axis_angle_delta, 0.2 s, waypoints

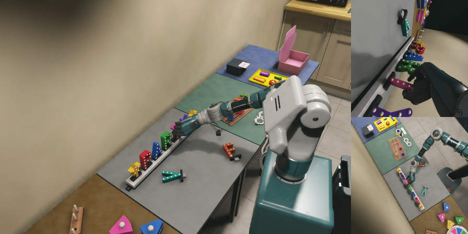R 540 -440 97, 83 -21 -51, 25 97 0, 15, tips 16 26 124, 15 68 126, 6 44 70, -10 41 63, -22 39 56. Base. Camera 125 501 1045, 31 -70 -64, -93 -38 -4

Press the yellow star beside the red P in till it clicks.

position: -0.2 0.0 -0.1; gripper: 1.5; thumb: 0.0 0.0 0.0; index: 0.0 0.0 0.0; middle: 0.0 0.0 0.2; ring: 0.0 0.0 0.2; little: 0.1 0.0 0.1
